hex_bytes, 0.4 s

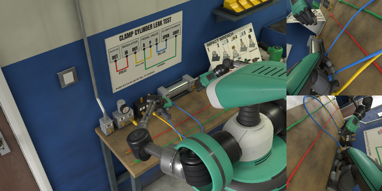R 273 1054 1355, -23 88 41, -88 0 -48, 8, tips 17 31 106, 18 64 108, 6 43 74, -10 40 66, -21 39 60. L 39 1106 1232, -25 92 30, -77 -1 -63, 0, tips 18 -39 107, 19 -53 109, 7 -46 62, -10 -43 56, -22 -42 50. Base. Camera 1139, -4 62 78, 100 6 0

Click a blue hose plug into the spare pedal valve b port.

800800800800800800EB880080080080080080080080080080080080080080080078C80F831800800800FF0800800800800800800800800800800800800800800800800800800
